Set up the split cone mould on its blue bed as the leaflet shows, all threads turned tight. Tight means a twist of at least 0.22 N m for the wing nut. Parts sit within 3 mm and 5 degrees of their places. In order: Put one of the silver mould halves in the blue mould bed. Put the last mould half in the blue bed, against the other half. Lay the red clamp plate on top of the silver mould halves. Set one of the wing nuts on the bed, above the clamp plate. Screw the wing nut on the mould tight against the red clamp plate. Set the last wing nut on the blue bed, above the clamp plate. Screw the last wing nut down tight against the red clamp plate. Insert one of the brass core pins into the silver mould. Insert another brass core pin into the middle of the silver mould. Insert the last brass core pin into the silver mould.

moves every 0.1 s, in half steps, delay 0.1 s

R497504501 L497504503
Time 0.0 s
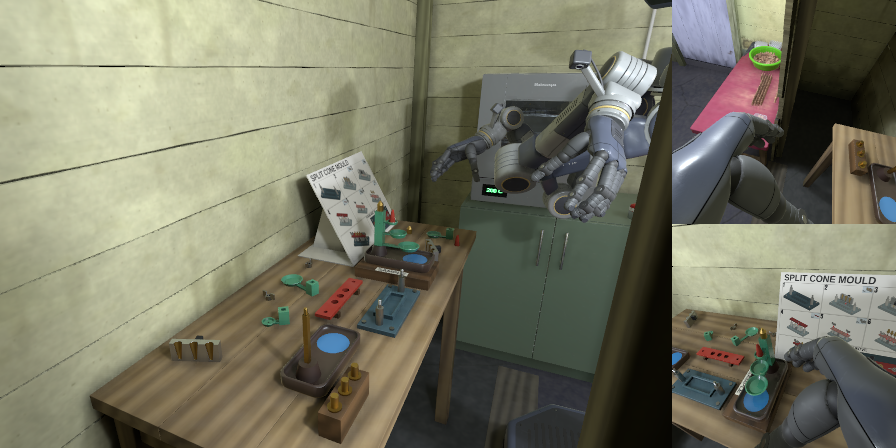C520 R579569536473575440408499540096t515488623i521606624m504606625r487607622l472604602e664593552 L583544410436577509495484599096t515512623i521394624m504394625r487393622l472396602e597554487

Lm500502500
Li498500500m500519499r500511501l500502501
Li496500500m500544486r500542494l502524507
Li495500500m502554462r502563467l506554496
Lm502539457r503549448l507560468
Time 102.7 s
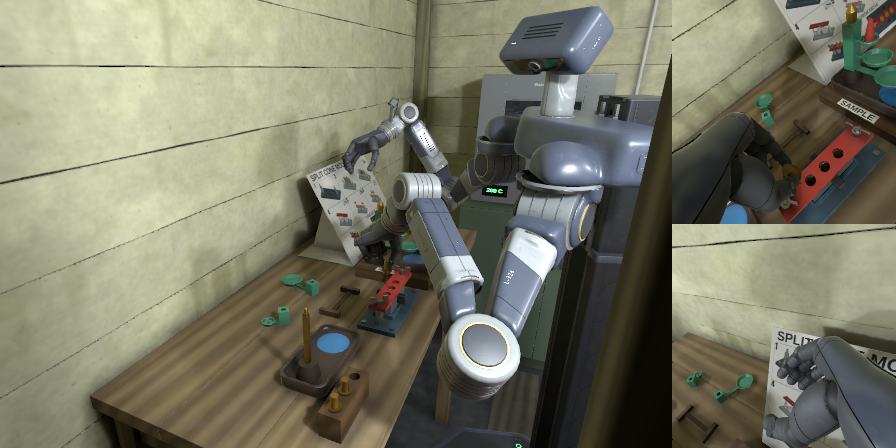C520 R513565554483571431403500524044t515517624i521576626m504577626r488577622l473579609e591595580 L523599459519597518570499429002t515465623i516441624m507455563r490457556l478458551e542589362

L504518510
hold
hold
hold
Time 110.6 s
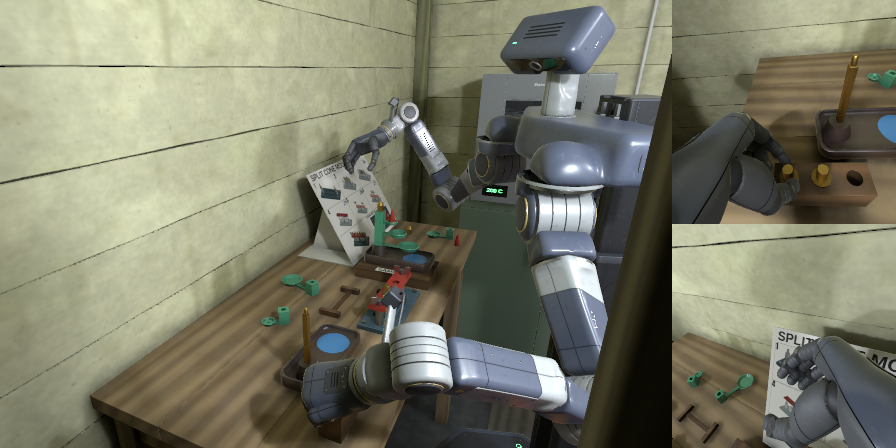C520 R513565554483571432403500524044t515517624i521576626m504577626r488577622l473579609e591595580 L493618378505587550599500489008t515469624i516437625m506456574r490460566l478461560e584610360

Lt500496500i500505500l501500500
Lt500494500i501507500
Lt500498499i500503499
Lt501494498i501506498m500500499r500500499l500500499
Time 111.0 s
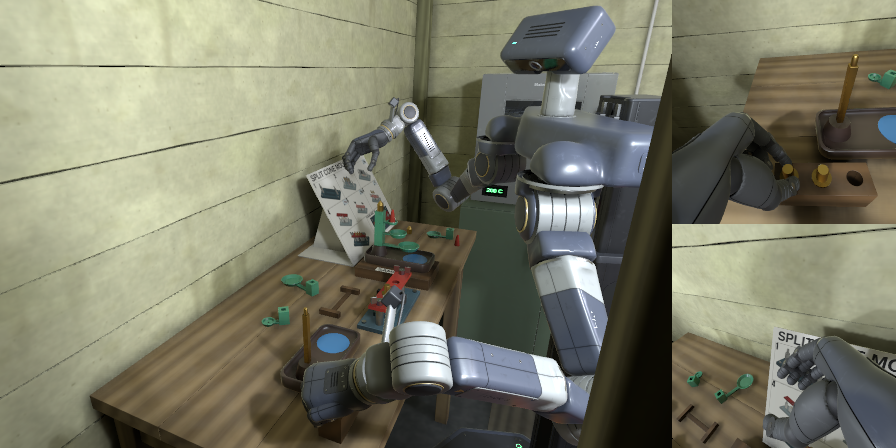C520 R513565554483571431403500524044t515517624i521576626m504577626r488577622l473579609e591595580 L493618378505587550599500489003t515466625i516441626m506456574r490460566l479461560e584610360

Lt501489496i502510496m500500497r500500497l500500497
Lt501487496i502511496l501500497
Li502511496m500500497r500500497
Li501512496m500500497r500500497l501499497
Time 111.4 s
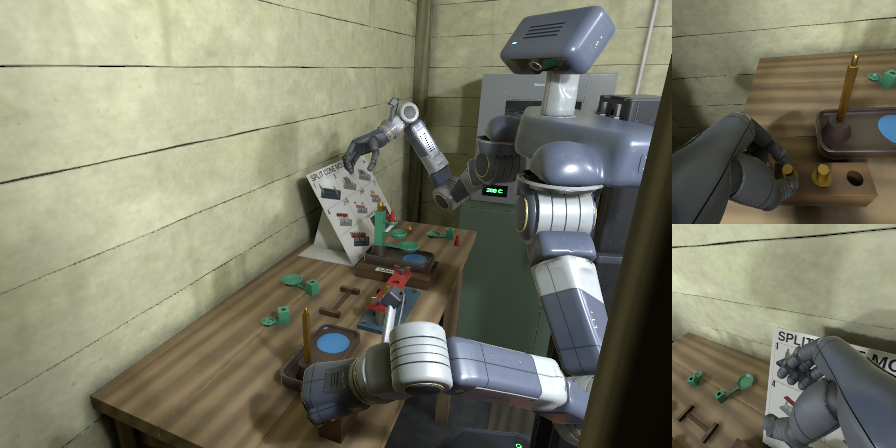C520 R513565554483571431403500524044t515517624i521576626m504577626r488577622l473579609e591595580 L493618378505587550599500489001t515465624i516442626m506456572r490460564l479461558e584610360

Lm500500497
Lt502488496m500500497r500500497l500500498
Lm500500497r500500497l500500498
L503498499
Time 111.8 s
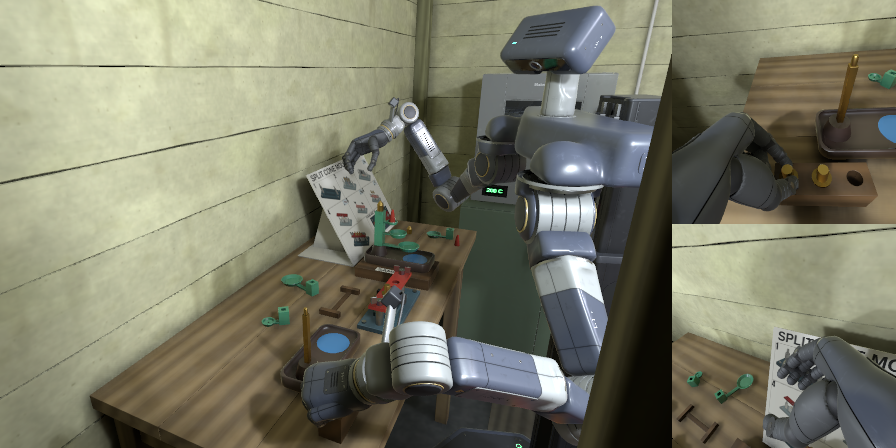C520 R513565554483571431403500524044t515517624i521576626m504577626r488577622l473579609e591595580 L493618378505587550599500489002t514465624i516442626m506456568r490460561l479460555e584610360

L503486499m500500497r500499497l500499498
L502470501
L503444508500502500500m500500497l500499498e485470472
L506424517500506500500e479460466
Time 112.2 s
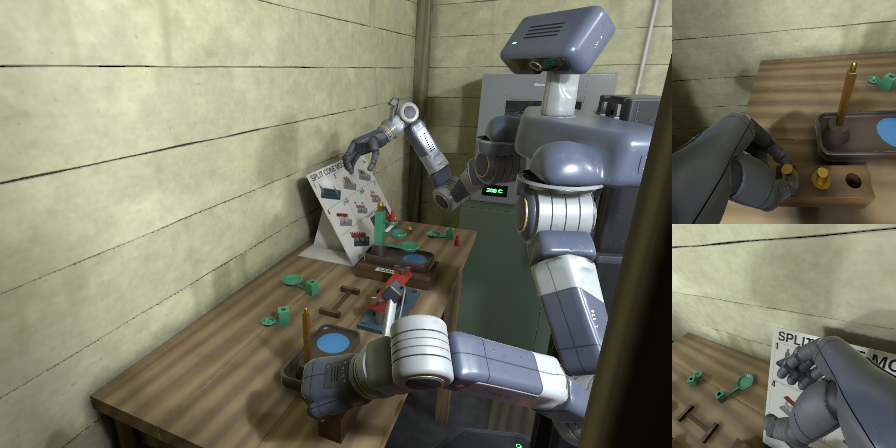C520 R513565554483571432403500524044t515517624i521576626m504577626r488577622l473579609e591595580 L493615377505587550599500489001t515465624i516442626m506456565r490459557l479460552e584608359

L512422539500512500500m500499498r500499499l500499499e475462471
L520432562500518500500
L530448581500520500500
L533462593500522500500t503488497r499498499
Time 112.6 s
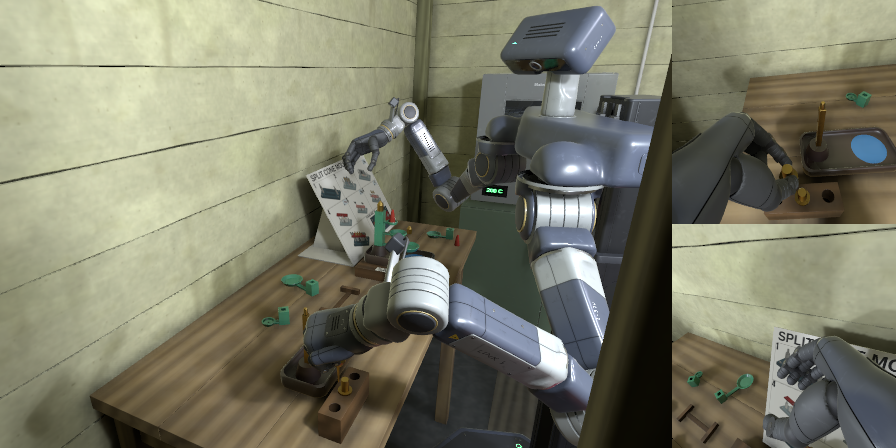C520 R513565553483571432403500524044t515517624i521576626m504577626r488577622l473579609e591595580 L496599386510587549598500481002t515465624i516442626m506455563r490458556l478458551e579601353

L537474599502522501500e478494502
L538482602502520501500e478496502
L541488601500518500500e472498504
L541490601501518498500e465498507
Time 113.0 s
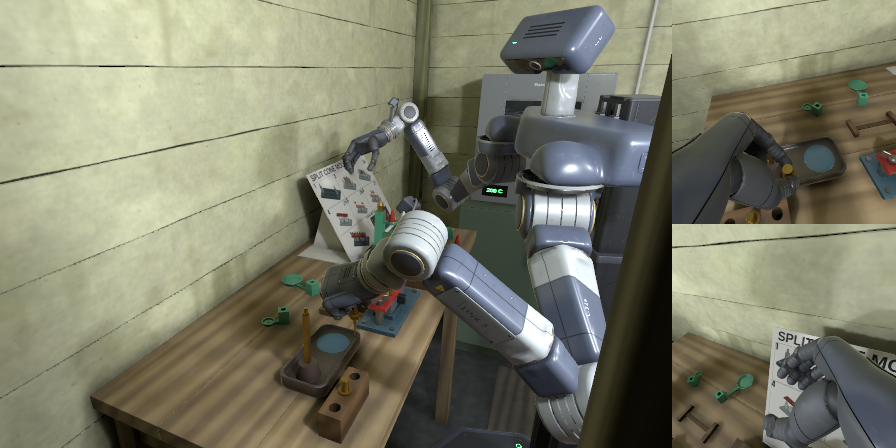C520 R513565554483571431403500524044t515517624i521576626m504577626r488577622l473579609e591595580 L504592407517587547594500466002t515465624i516442626m506455563r490457556l478458551e575600353

L540494603503520499500e461496510
L540498603502520501500
L541500601500518500500
L541504601500518500500
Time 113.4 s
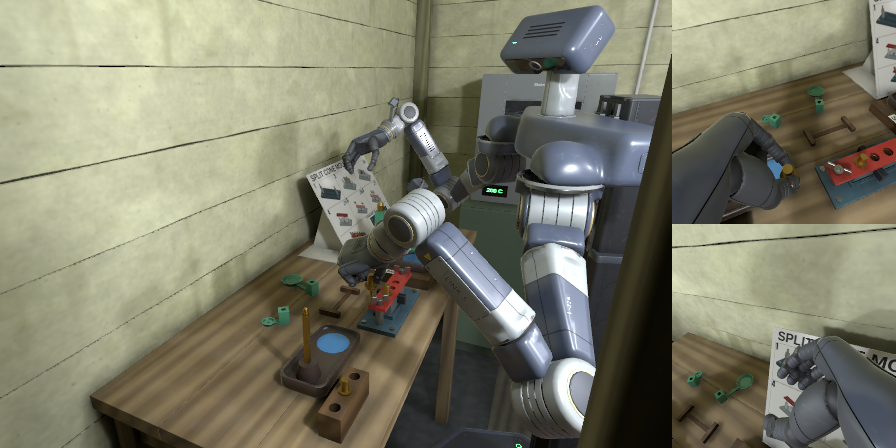C520 R513565554483571431403500524044t515517624i521576626m504577626r488577622l473579609e591595580 L512591429524587544588500453002t516465625i516442626m506455563r490457556l478458551e566599355

L540510603502520501500e441494523
L539514600502520501500e439494529
L535522594500520500500e442498537
L532530586500520500500e451504541
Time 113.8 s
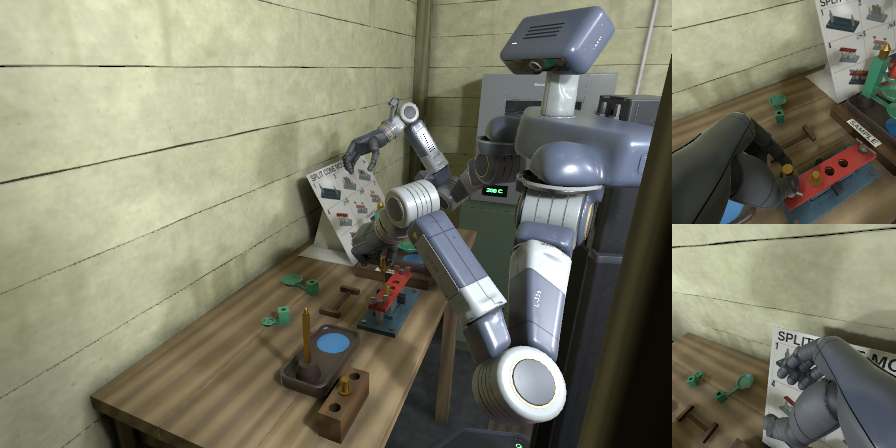C520 R513565554483571432403500524044t515517624i521576626m504577626r488577622l473579609e591595580 L521592452530587540580500440002t516465625i516442626m506455563r490457556l478458551e553598360

L527536567502518501500e470512535
L520536547502516501500
L512530524502510501500
L505520509
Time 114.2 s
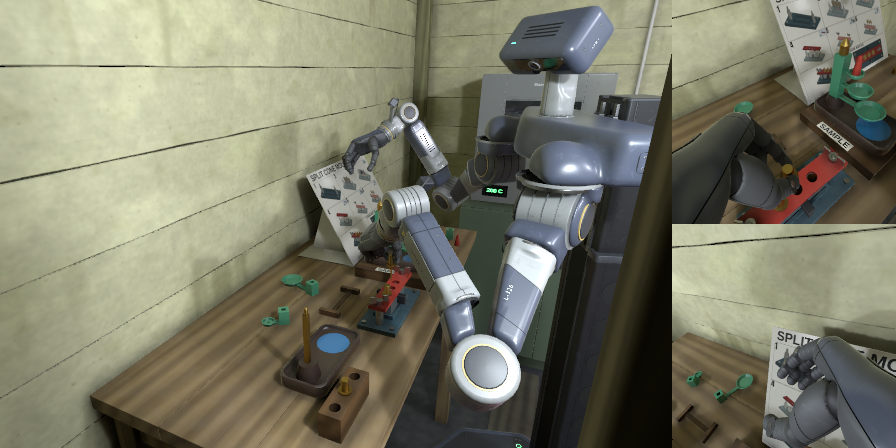C520 R513565554483571431403500524044t515517624i521576626m504577626r488577622l473579609e591595580 L527599467535587535571500429002t516465625i516442626m506455563r490457556l478458551e546600368

L502510501500500500500
L501504498
hold
hold
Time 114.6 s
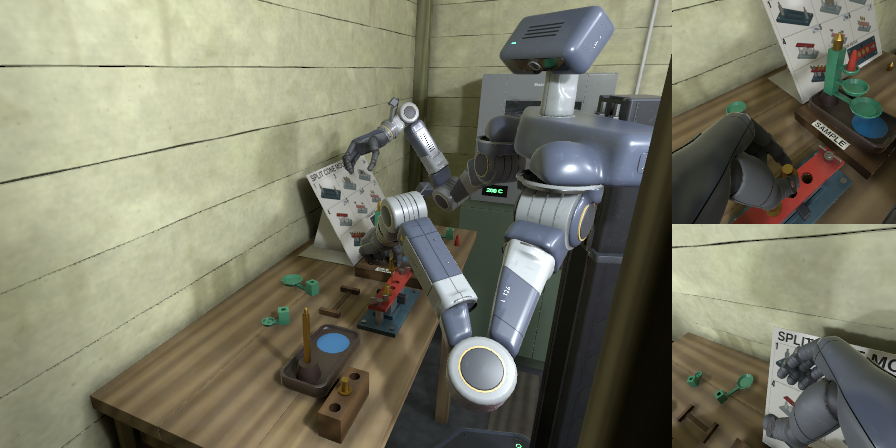C520 R513565554483571431403500524044t515517624i521576626m504577626r488577622l473579609e591595580 L527602469536587534570500428002t516465625i516442626m506455563r490457556l478458551e546602369

hold
Lt501488496i502512496
L502502496
hold
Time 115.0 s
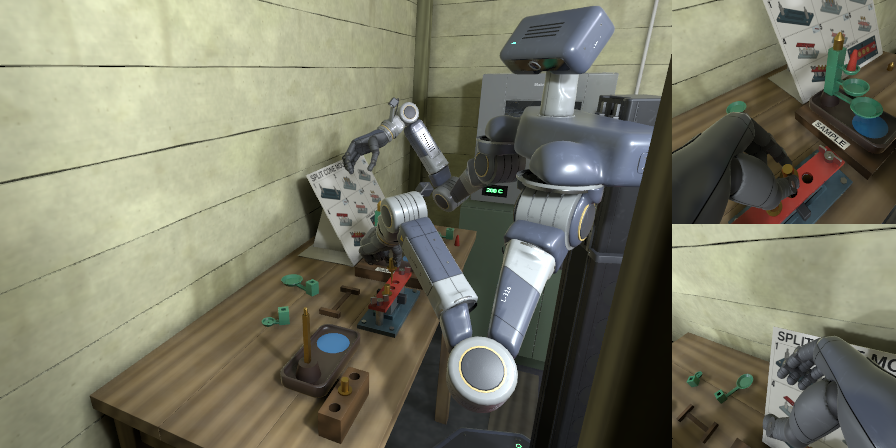C520 R513565554483571431403500524044t515517624i521576626m504577626r488577622l473579609e591595580 L527602469536587534570500428002t516465625i516442626m506455563r490457556l478458551e547602369

L502502496
hold
hold
L502506496
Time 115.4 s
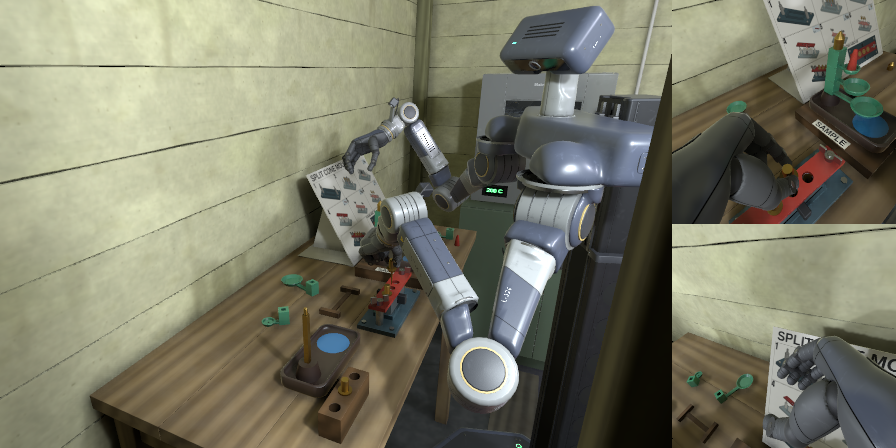C520 R513565554483571431403500524044t515517624i521576626m504577626r488577622l473579609e591595580 L527602468536587535570500428002t515465624i516442626m506455563r490457556l478458551e547602369

L503514497501502503500
L503524497
L503532497
L501536498
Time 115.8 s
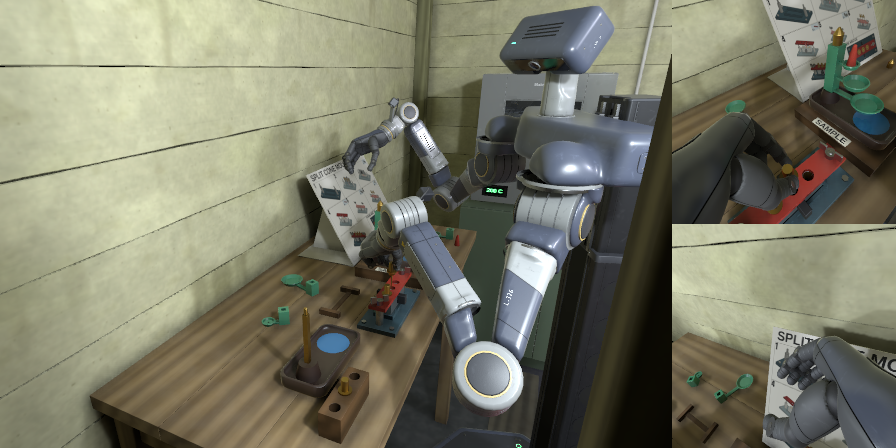C520 R513565554483571431403500524044t515517624i521576626m504577626r488577622l473579609e591595580 L527605468535587535569501428002t515465624i516442626m506455563r490457556l478458551e549604369

L503536499
L503532499
L503524499
L502518496
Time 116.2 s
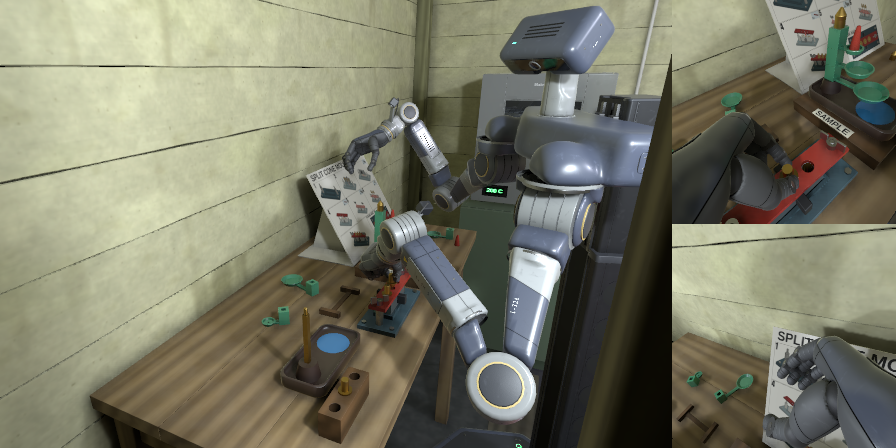C520 R513565554483571431403500524044t515517624i521576626m504577626r488577622l473579609e591595580 L527612468535587535569501428002t515465624i516442626m506455563r490457556l478458551e555608370

L502514496t501491497i502509497
L501508498t500497499i500503499
Lt500501500i500499500
Lt500502500i499498500
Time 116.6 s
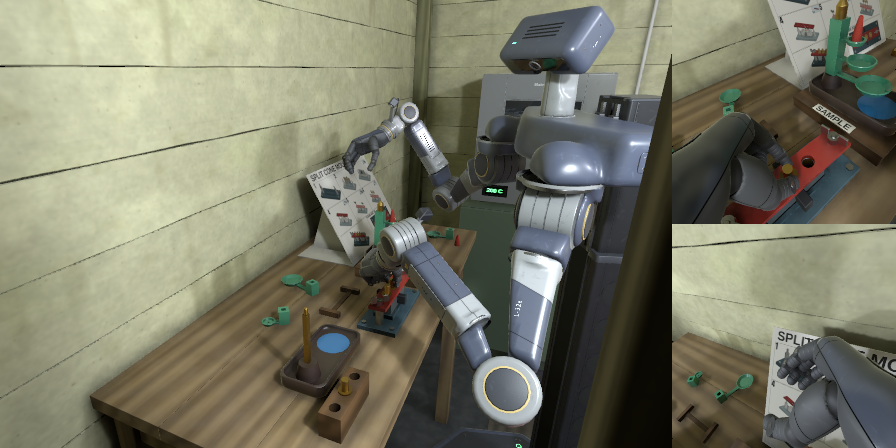C520 R513565554483571431403500524044t515517624i521576626m504577626r488577622l473579609e591595580 L527615468535587535569501428003t515466624i516441626m506455563r490457556l478458551e557610370

Lt500503500i499497500
Lt500504500i499496500
Lt500504500i499495500m500501505r500502504l500502504
Lt500502500i500497500m500501504l500501503
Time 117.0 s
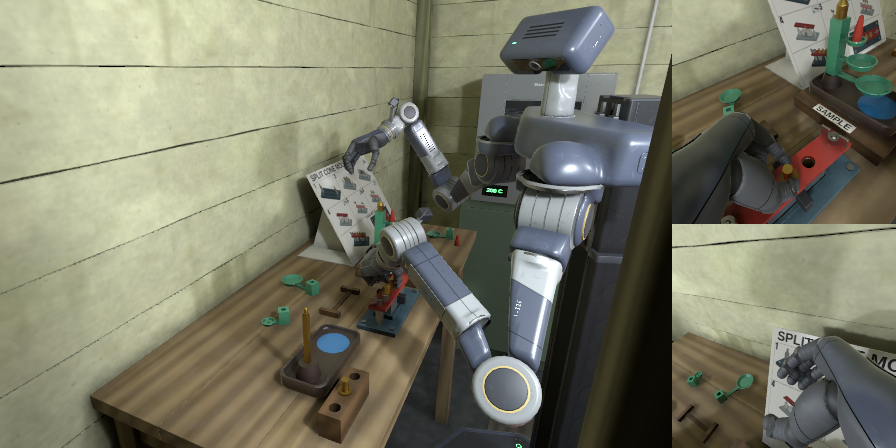C520 R513565554483571431403500524044t515517624i521576626m504577626r488577622l473579609e591595580 L527615468535587535569501428008t515469624i515438626m506455562r490457556l478458551e557610370

Lm500501507r500502506l501502505
Ll501500503
Lm500499504r500500504l500500503
Lm500500502r500500502l500500502
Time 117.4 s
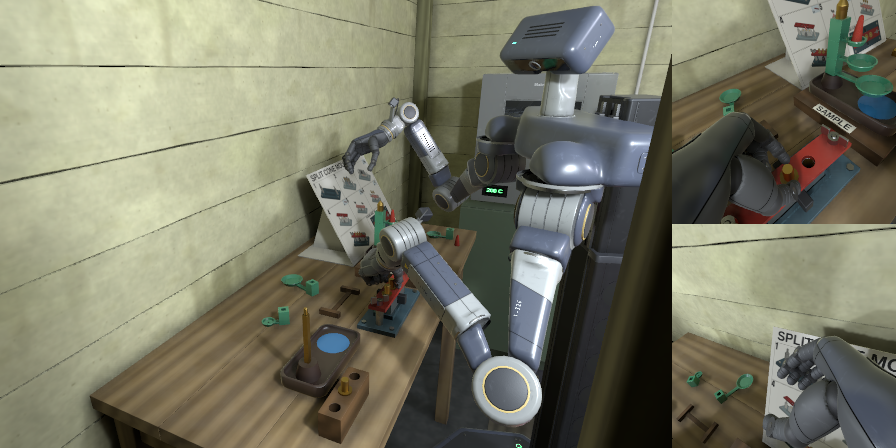C520 R513565554483571431403500524044t515517624i521576626m504577626r488577622l473579609e591595580 L527615468535587535569501428011t515471624i515435626m506456570r490459562l478460556e557610370

Lm500500502r500500502
Lm500500502r500500502l501500501
Lm500500502l501500501
L503500499t500501500i500499499m500500502r500501501
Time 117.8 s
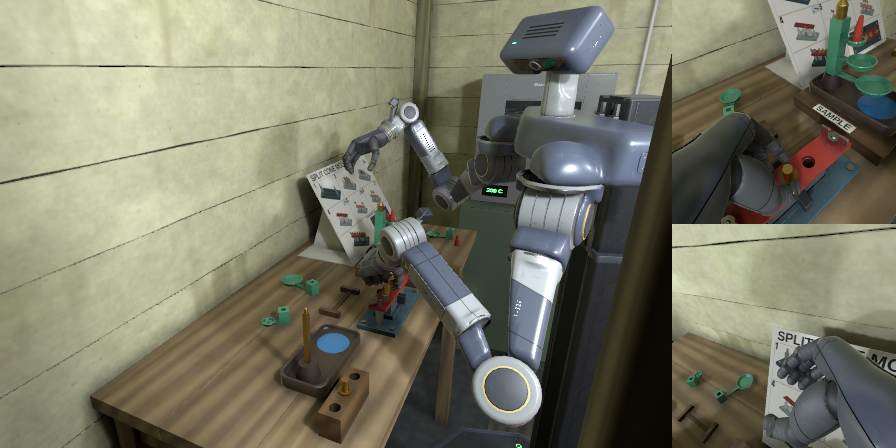C520 R513565554483571431403500524044t515517624i521576626m504577626r488577622l473579609e591595580 L527615468535587535569501428011t515471624i515435626m506456572r490459565l478460558e557610370

L503492499l500501501
L502478496e479482494
L500456494500498500500t500501500e465470490
L500436489500496500500
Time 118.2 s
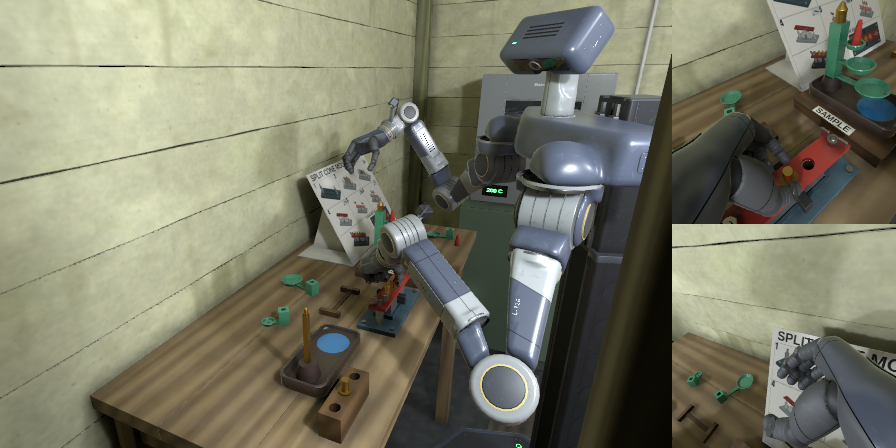C520 R513565554483571431403500524044t515517624i521576626m504577626r488577622l473579609e591595580 L527612468535587535569501428012t515472624i515434625m506456574r490460566l478461559e555608369

L495420476500492500500
L491414459501488498500
L486422440501484498500
L480434423500480500500e513462458
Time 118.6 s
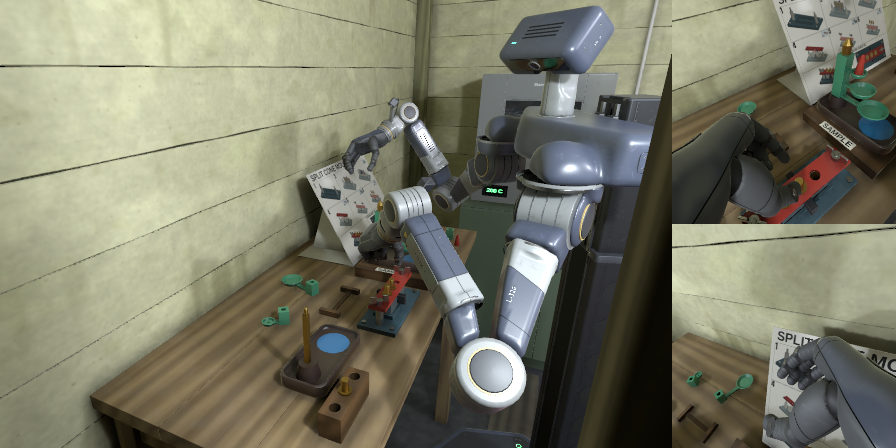C520 R513565554483571431403500524044t515517624i521576626m504577626r488577622l473579609e591595580 L526596463533587537573500432013t515473624i515434625m506456574r490460566l478461559e547599366

L473454407500478500500e536474454
L470474399500478500500e555496460
L469494395501480498500e566514471
L469510395501480498500e568522480
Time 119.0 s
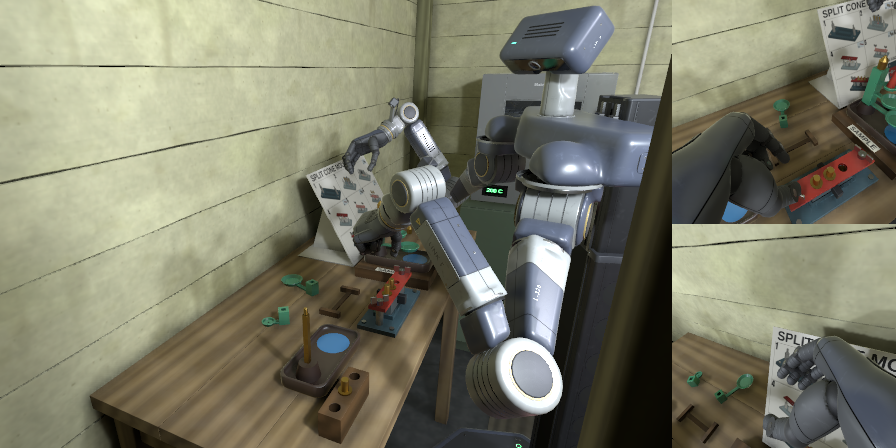C520 R514565554483571431403500523044t515517624i521576626m504577626r488577622l473579609e591595580 L519585445527587542583501445013t515473624i515434625m506456574r490460566l478461559e555594357

L467522396500480500500e567526489
L468530398500480500500e564526498
L469538401500480500500e559526504
L470544404498480499500e551526508
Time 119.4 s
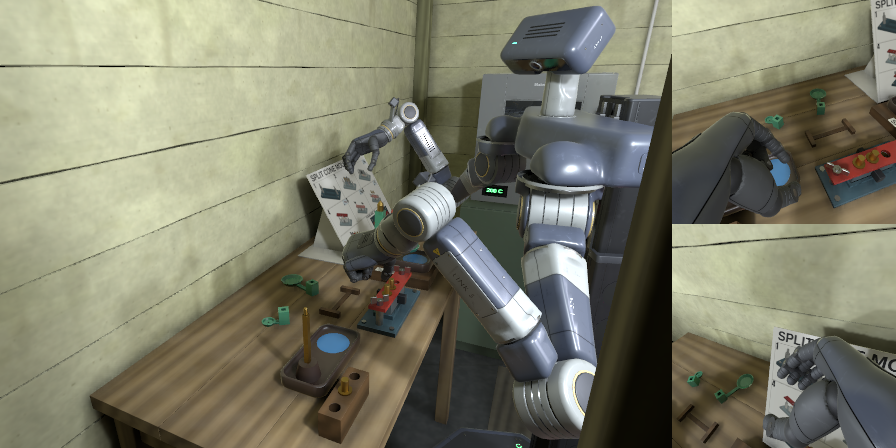C520 R513565554483571431403500523044t515517624i521576626m504577626r488577622l473579609e591595580 L512588422521586546591501458013t515473624i515434625m506456574r490460566l478461559e570600355

L472550404498480499500e545524512
L471552406498480499500e540522512
L473554411499478502500e535522514
L477556419499478502500
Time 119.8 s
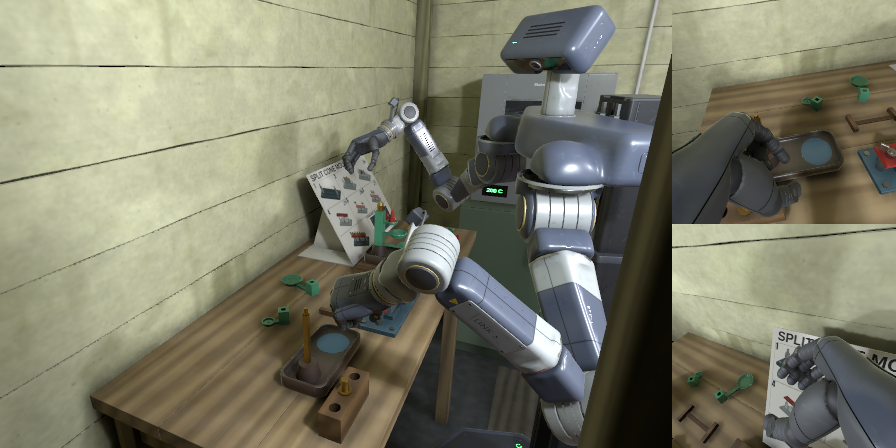C520 R513565554483571431403500524044t515517624i521576626m504577626r488577622l473579609e591595580 L505598402514586549596500472013t515473624i515434625m506456574r490460566l478461559e581606357

L483552437500480500500
L488546454498484499500
L493534474498490499500
L496522488500494500500
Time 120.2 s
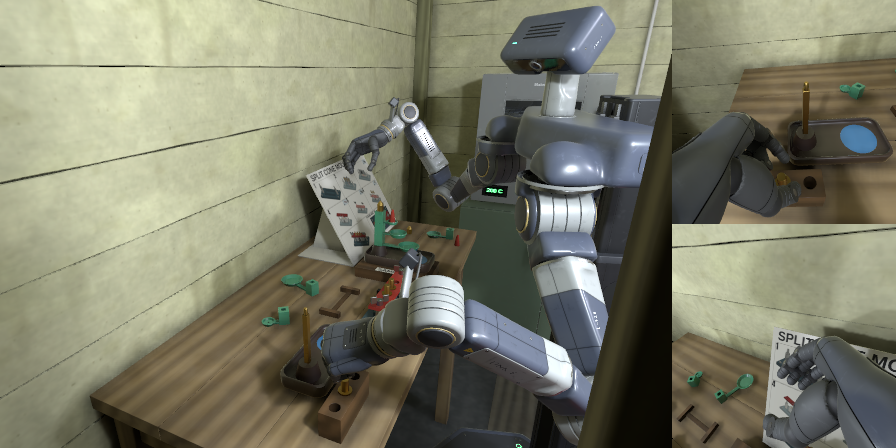C520 R513565554483571432403500524044t515517624i521576626m504577626r488577622l473579609e591595580 L500610387507586550599500487013t515473624i515434625m506456574r490460566l478461559e586611361

L500512496
hold
hold
hold
hold
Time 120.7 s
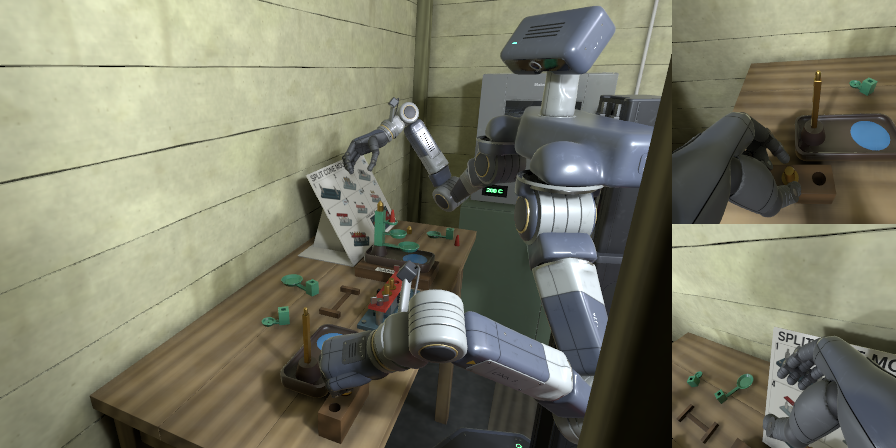C520 R513565554483571431403500524044t515517624i521576626m504577626r488577622l473579609e591595580 L500612386505586550599500489013t515473624i515434625m506456574r490460566l478461559e587612363

L502500501
L504500502
hold
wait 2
L496506500
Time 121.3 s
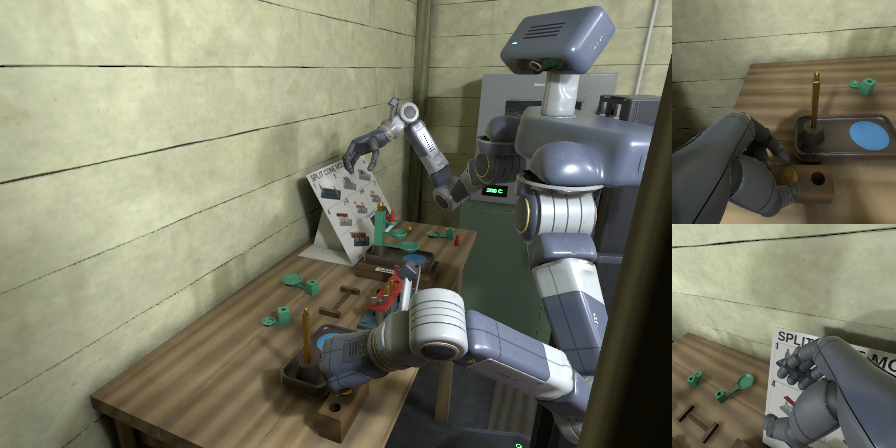C520 R513565554483571431403500524044t515517624i521576626m504577626r488577622l473579609e591595580 L500612386505586550599500489013t515473624i515434625m506456574r490460566l478461559e587612363

L492512503497498501500
L492522503
L493526501t501496500i500502500
L497524501i500503501
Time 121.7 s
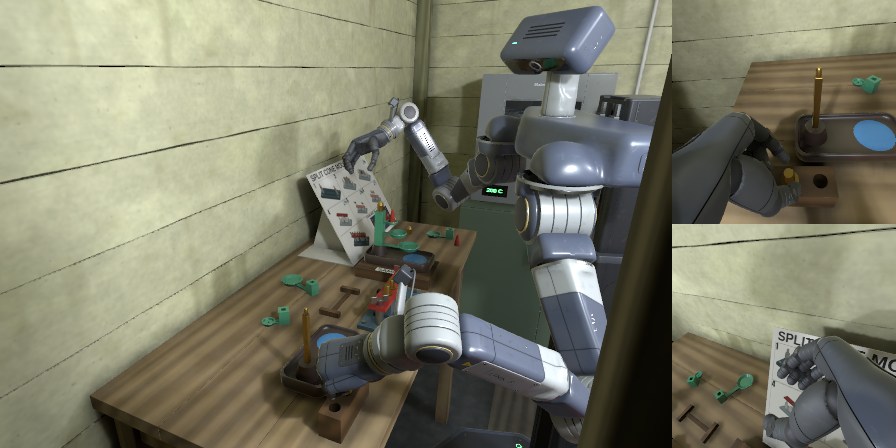C520 R513565554483571431403500524044t515517624i521576626m504577626r488577622l473579609e591595580 L498615386505587549600500490013t515473624i515434625m506456574r490460566l478461559e587613364

L500518500t500498499i500501500
Lt500493498i500506498m500500499r500499499l501499499
Lt499500500i500501500m500501500r500499500l501500500
Lt500499501i500502501m500500501r500500501
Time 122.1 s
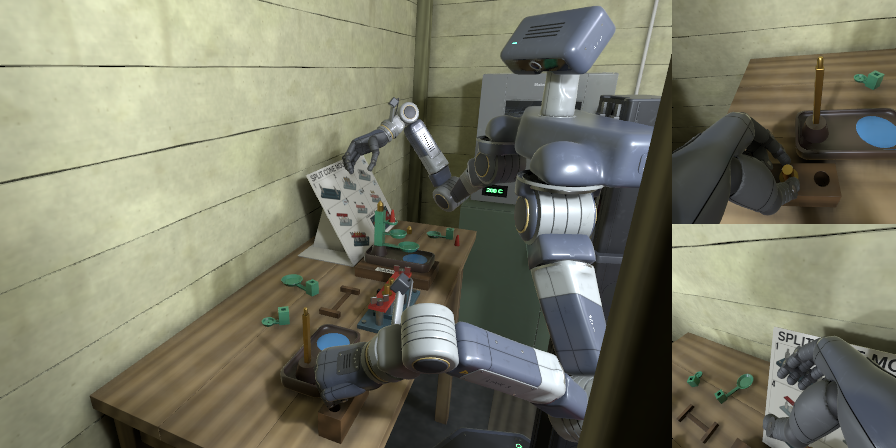C520 R513565554483571431403500524044t515517624i521576626m504577626r488577622l473579609e591595580 L498618387505587549600500490005t515467623i516439624m506456574r490460565l479461559e587615366

Lt500504501i500502501m500500501r500500501
Li500505500
L503502499i500506500
Li501506500
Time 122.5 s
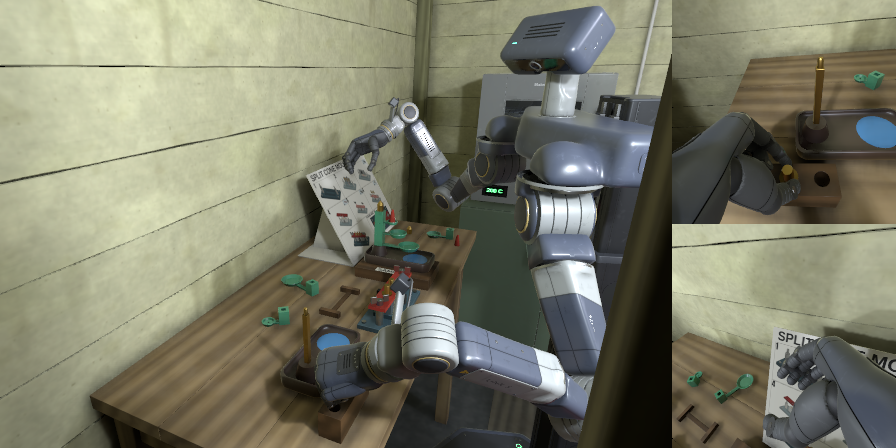C520 R513565554483571431403500524044t515517624i521576626m504577626r488577622l473579609e591595580 L498618387505587549600500490007t515470624i516441626m506456575r490460566l479461560e587615366

Li501506500
Lt501495499i501504498m500500499r500500499
Lt501491498i501508496m500500497r500500497l500499498
Lt501488497i502510495l501500497
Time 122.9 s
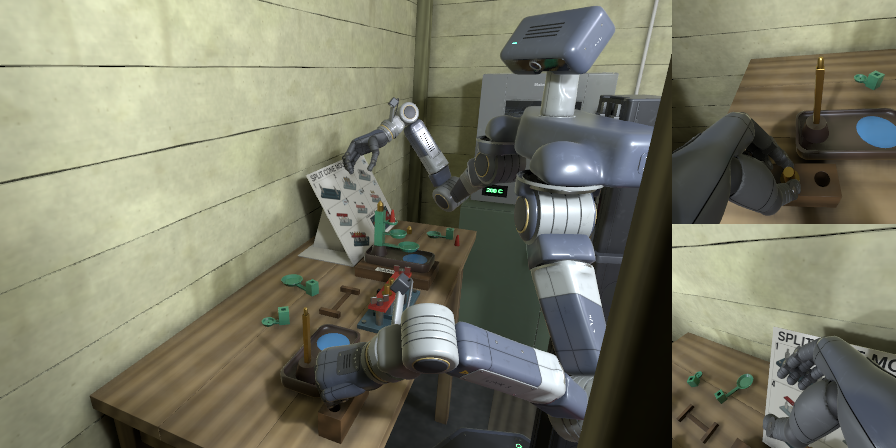C520 R513565554483571431403500524044t515517624i521576626m504577626r488577622l473579609e591595580 L498618387505587549600500490004t515470624i516445626m506456574r490460566l479461559e587615366

Lm500500497r500500497l501500497
Lm500500497r500500497l501500497
Lm500500497r500500497
Li501510496m500500497r500500497l500500498
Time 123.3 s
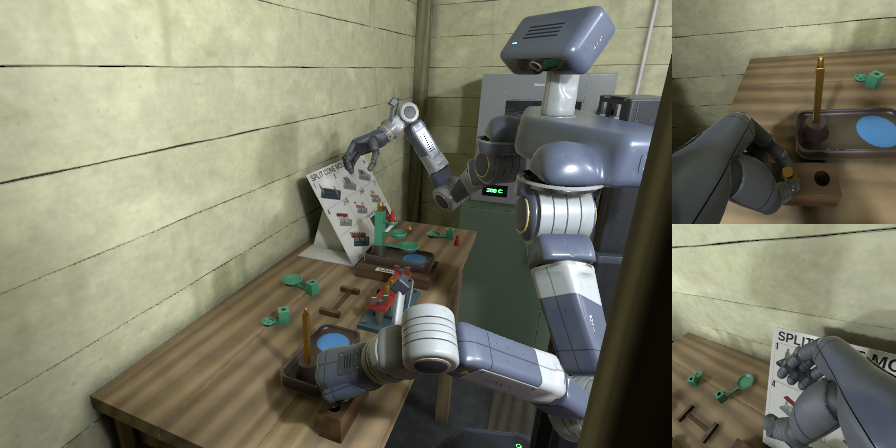C520 R513565554483571431403500524044t515517624i521576626m504577626r488577622l473579609e591595580 L498618386505587549600500490003t515469624i517445625m506456570r490460562l479461555e587615366

L503498499t501489497m500500497r500500497l500500498
L503486499e497488486
L502470501m500500497r500499498l500499498e492480477
L505450509500504500500e484472470
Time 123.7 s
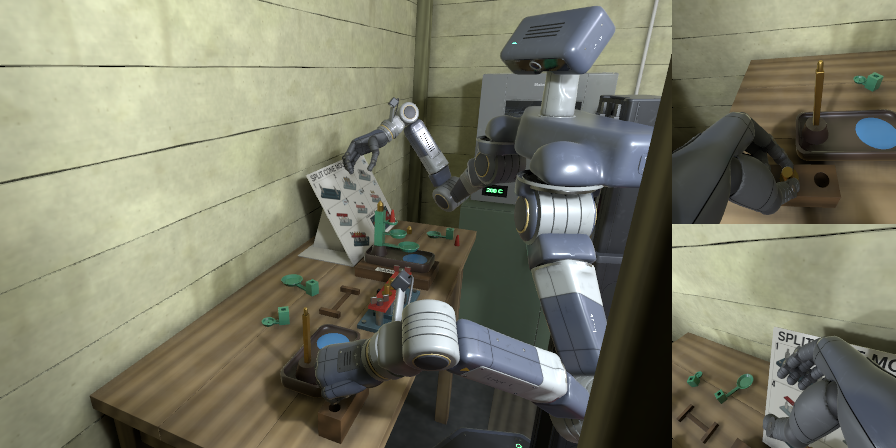C520 R513565554483571431403500524044t515517624i521576626m504577626r488577622l473579609e591595580 L498616386505587549600500490003t515469624i516445625m507456567r490460559l479461553e587614365

L510432519500508500500t502489497m500500497r500499498
L518434540500514500500
L528444563500520500500m500499498r499499499l500499499
L535460583500522500500
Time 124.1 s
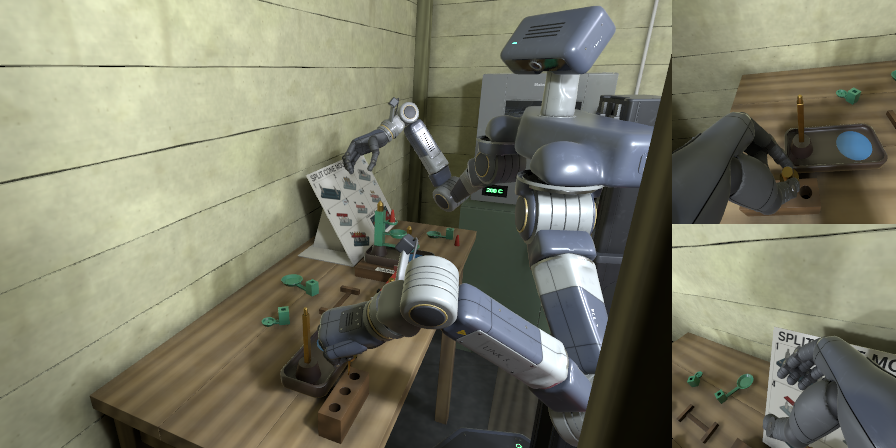C520 R513565554483571432403500524044t515517624i521576626m504577626r488577622l473579609e591595580 L500603393509587549598500482003t515469624i516445625m507456563r490459557l479460552e583608359

L540472592500522500500e478492495
L541478596502522501500r500498499l500499500e477492497
L541480596502520501500e470492499
L540484598500520500500
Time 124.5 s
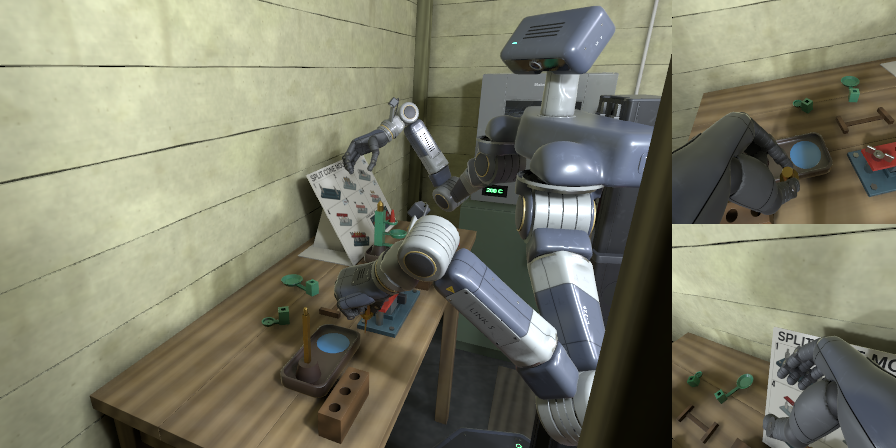C520 R513565554483571431403500524044t515517624i521576626m504577626r488577622l473579609e591595580 L509596413516587546594500466004t515469624i516445625m507455563r490457556l478458551e578606357

L540486598500518500500
L537488599500518500500
L537490599502518501500e441482508
L537494599502518501500
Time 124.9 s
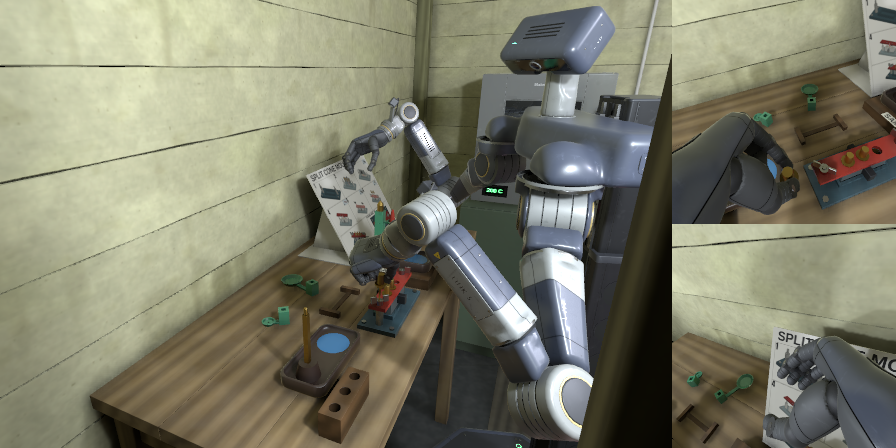C520 R513565554483571432403500524044t515517624i521576626m504577626r488577622l473579609e591595580 L517593435523587543589500454004t515469624i516445625m507455563r490457556l478458551e568604358

L537496599500520500500
L536502601500520500500
L533508600502520501500
L529518594502520501500e436490545
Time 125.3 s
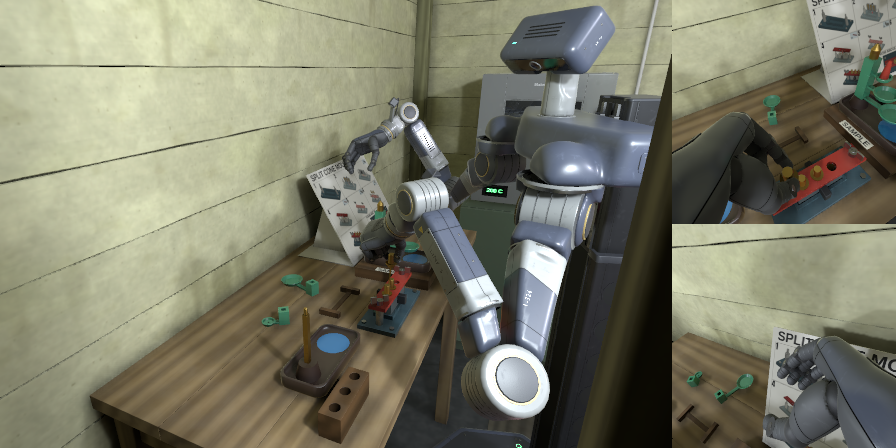C520 R513565554483571432403500524044t515517624i521576626m504577626r488577622l473579609e591595580 L525593457529587539581500441004t515469624i516445625m507455563r490457556l478458551e552600363

L526526584502520501500e448494543
L522534563502518501500
L515536543500514500500
L508528523500508500500
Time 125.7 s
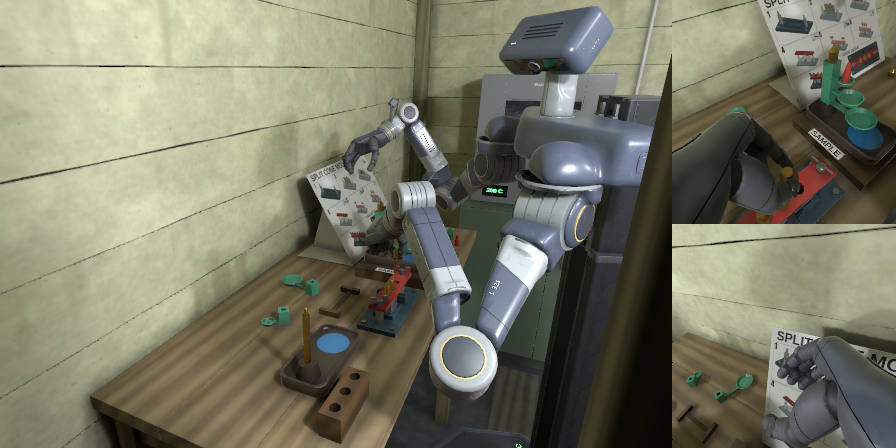C520 R513565554483571431403500524044t515517624i521576626m504577626r488577622l473579609e591595580 L530599474534587535571500430004t515469624i516445625m507455563r490457556l478458551e541599372

L503520508
L500512500502500501500
L501504498
hold
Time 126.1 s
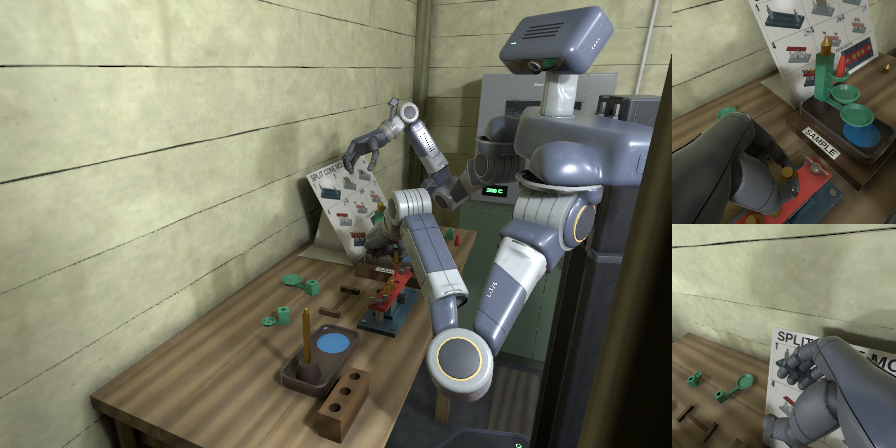C520 R513565554483571431403500524044t515517624i521576626m504577626r488577622l473579609e591595580 L531602476535587534569500428004t515469624i516445625m507455563r490457556l478458551e541602374

hold
hold
Lt502488497i502509497
L500502496
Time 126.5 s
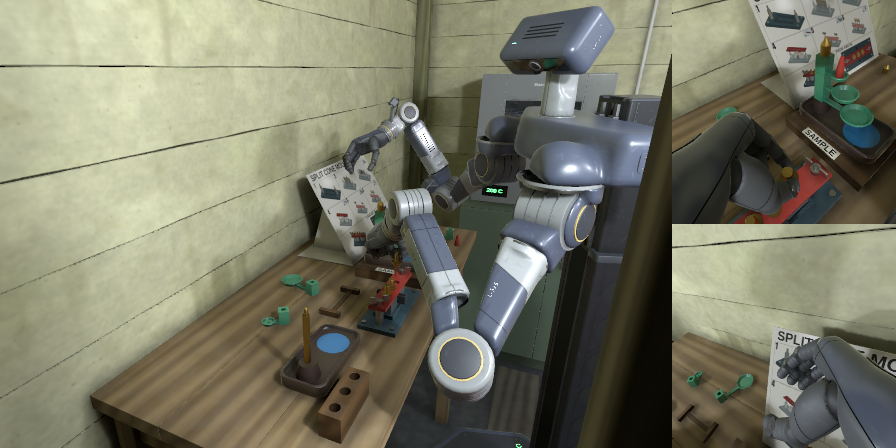C520 R514565554483571431403500523044t515517624i521576626m504577626r488577622l473579609e591595580 L531602476535587534570500428004t515469624i516445625m507455563r490457556l478458551e542602374

L500502494
hold
hold
hold
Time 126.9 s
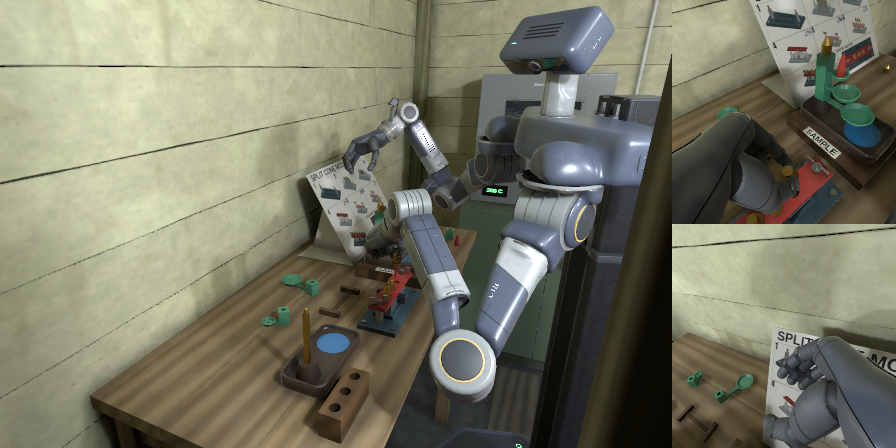C520 R514565554483571431403500524044t515517624i521576626m504577626r488577622l473579609e591595580 L530602476535587534570500428003t515467624i517444626m507455563r490457556l478458551e542602374

L503508499
L503514499
L503524499499500502500
L503532499
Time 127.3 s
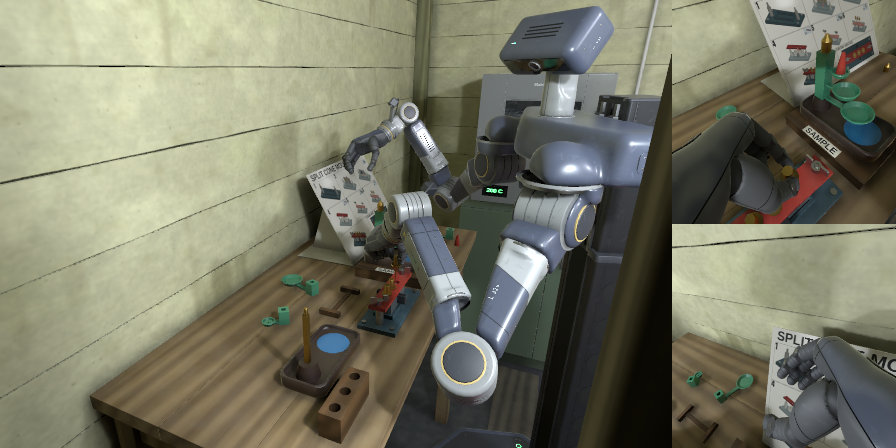C520 R513565554483571431403500524044t515517624i521576626m504577626r488577622l473579609e591595580 L531604476535587534570500428003t515467624i517444626m507455563r490457556l478458551e543603374

L503536499
L501536498500500500500
L502532496
L502524496
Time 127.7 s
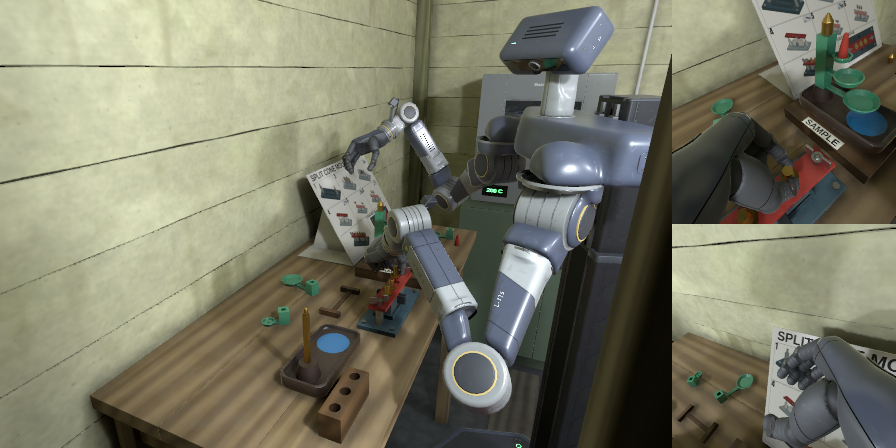C520 R513565554483571431403500524044t515517624i521576626m504577626r488577622l473579609e591595580 L531612476535588534569500428003t515467624i517444626m507455563r490457556l478458551e548607374

L501518498
L501514498t501492498i500508498
Lt500497499i500503499
Lt500501500i501500500
